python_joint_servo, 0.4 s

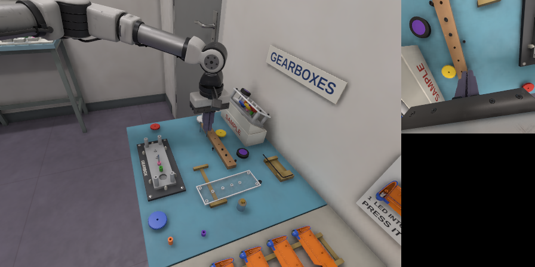R joints -10 89 102 84 89 78 58, 732 -302 43, 0 0 -100, -75 66 0, 2. Torso joints 650. Base. Camera 241 -512 444, 70 33 -63, 47 -88 5
arm.servo_j([-0.172, 1.559, 1.774, 1.460, 1.556, 1.366, 1.006])
arm.gripper.move(0.002)
torso.move(0.650)
base.move(0.000, 0.000, 0.000)

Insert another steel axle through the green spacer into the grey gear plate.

arm.servo_j([-0.220, 1.604, 1.752, 1.604, 1.540, 1.387, 0.914])
arm.gripper.move(0.000)
